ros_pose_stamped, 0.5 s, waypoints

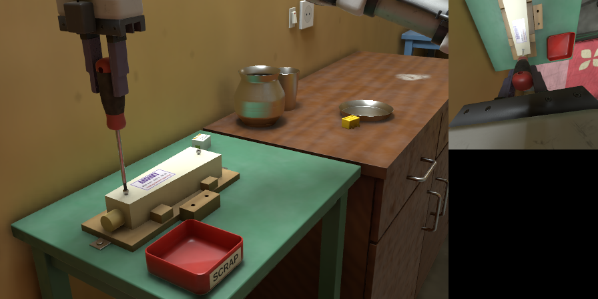R 747 334 1009, 0 -1 -100, -100 -5 0, 31. Base. Camera 243 770 1179, 54 -75 -39, -82 -57 -3
pose: {position: {x: 0.7470, y: 0.3344, z: 1.0088}, orientation: {x: 0.725, y: -0.689, z: 0.003, w: 0.001}}
gripper: {position: 0.0309}
base: {forward: 0.0000, left: 0.0000, turn_left: 0.000}

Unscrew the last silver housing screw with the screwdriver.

pose: {position: {x: 0.7416, y: 0.3314, z: 1.0043}, orientation: {x: 0.988, y: -0.155, z: -0.001, w: 0.004}}
gripper: {position: 0.0214}
base: {forward: 0.0000, left: 0.0001, turn_left: 0.000}
